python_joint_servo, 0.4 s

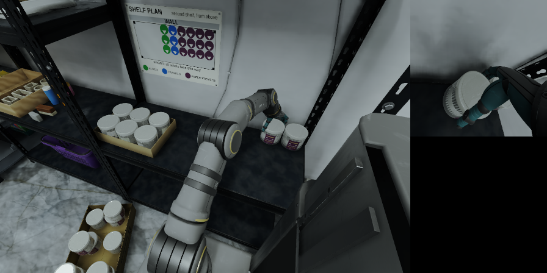R joints 90 54 -19 54 -6 43 38, -94 -613 616, 1 0 -100, -67 -74 -1, 81, tips 12 -15 101, 18 98 98, 3 96 102. Torso joints 207. Base. Head -69 45. Camera -33 81 1181, 25 -66 -71, -94 -35 0
arm.servo_j([1.577, 0.935, -0.338, 0.950, -0.112, 0.744, 0.666])
arm.gripper.move(0.081)
arm.move_thumb(0.012, -0.015, 0.101)
arm.move_index(0.018, 0.098, 0.098)
arm.move_middle(0.003, 0.096, 0.102)
torso.move(0.207)
base.move(0.000, 0.000, 0.000)
head.move(-1.212, 0.785)

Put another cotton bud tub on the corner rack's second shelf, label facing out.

arm.servo_j([1.567, 0.872, -0.343, 0.958, -0.113, 0.795, 0.649])
arm.move_thumb(0.013, -0.023, 0.096)
arm.move_index(0.018, 0.105, 0.093)
arm.move_middle(0.003, 0.101, 0.098)
head.move(-1.210, 0.786)
